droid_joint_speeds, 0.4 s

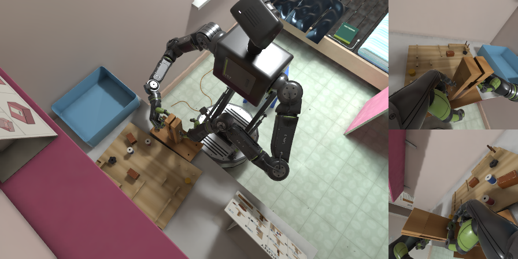R joints 0 43 -12 109 111 -39 33, 430 -137 152, -6 100 1, 96 6 -26, 12, tips 17 24 107, 18 58 108, 6 44 67, -10 41 60, -21 40 54. L joints 60 33 -72 131 39 -72 117, 380 -52 173, -11 -72 -68, -97 -8 24, 43, tips 15 -7 124, 15 -87 126, 6 -43 74, -10 -40 66, -22 -39 60. Torso joints 402. Base. Camera 681 259 1261, -27 -24 -93, -67 74 1

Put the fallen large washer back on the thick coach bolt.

[-0.03, -0.02, -0.01, 0.04, -0.03, 0.07, 0.05, 0.91, 0.000, 0.000, 0.000, 0.000, 0.000, 0.000, 0.000, 0.000, 0.000, 0.000, 0.000, 0.000, 0.000, 0.000, 0.000, 0.00, 0.00, 0.00, 0.00, 0.00, 0.00, 0.00, 0.56, 0.000, 0.000, 0.000, 0.000, 0.000, 0.000, 0.000, 0.000, 0.000, 0.000, 0.000, 0.000, 0.000, 0.000, 0.000, 0.000, 0.000, 0.000, 0.000]
